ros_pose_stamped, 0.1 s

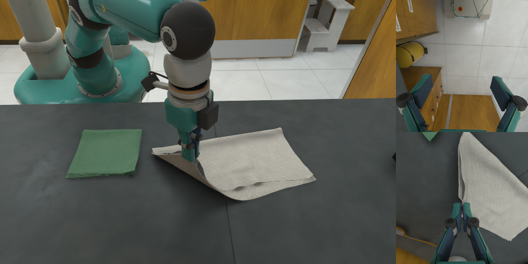R 379 -647 980, 1 -1 -100, 64 77 0, 2. L 436 -52 1090, 0 0 -100, 0 100 0, 96. Camera 368 -983 1350, 5 73 -69, 100 -5 2
right_pose: {position: {x: 0.3793, y: -0.6472, z: 0.9796}, orientation: {x: 0.340, y: 0.940, z: -0.002, w: 0.008}}
right_gripper: {position: 0.0020}
left_pose: {position: {x: 0.4357, y: -0.0524, z: 1.0898}, orientation: {x: 0.000, y: -1.000, z: 0.001, w: 0.000}}
left_gripper: {position: 0.0960}

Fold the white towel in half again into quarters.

right_pose: {position: {x: 0.4042, y: -0.6301, z: 1.0004}, orientation: {x: 0.408, y: 0.913, z: -0.007, w: 0.021}}
right_gripper: {position: 0.0000}
left_pose: {position: {x: 0.4357, y: -0.0534, z: 1.0897}, orientation: {x: 0.000, y: -1.000, z: 0.001, w: 0.000}}
